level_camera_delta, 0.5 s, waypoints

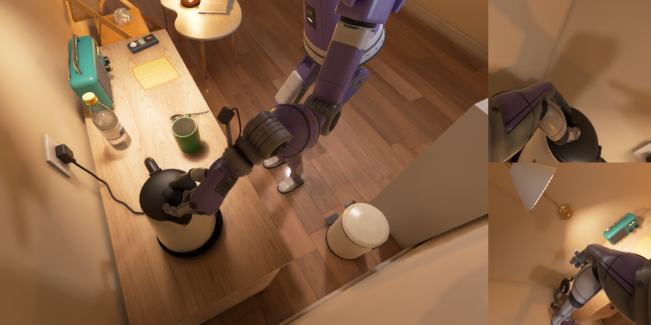R -80 96 658, 17 24 -96, -90 43 -5, 96, tips 15 -12 123, 21 106 124, 4 106 125, -13 107 122. L -149 470 205, -86 50 12, 11 -4 99, 18, tips 17 -24 124, 16 -70 125, 7 -43 66, -10 -42 59. Camera 702, -1 86 51, 100 1 0

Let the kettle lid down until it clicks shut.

R500500500 L516489499500500500524t499519500i499483500m499500508r500501506
